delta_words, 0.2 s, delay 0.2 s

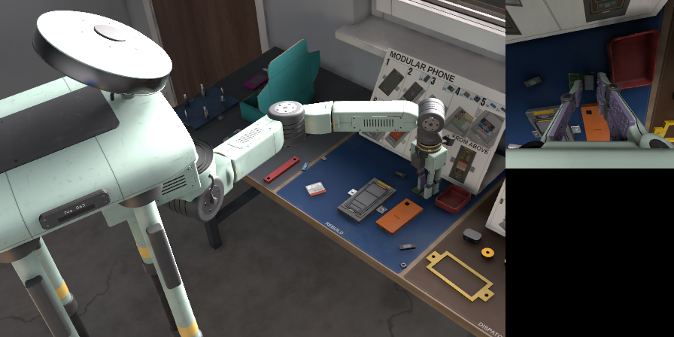R 317 1281 1297, 0 100 0, 54 0 -84, 24. Base. Camera 1315, -9 66 74, 99 13 0

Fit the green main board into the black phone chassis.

R left 1 down 11 away 1 ccw 1
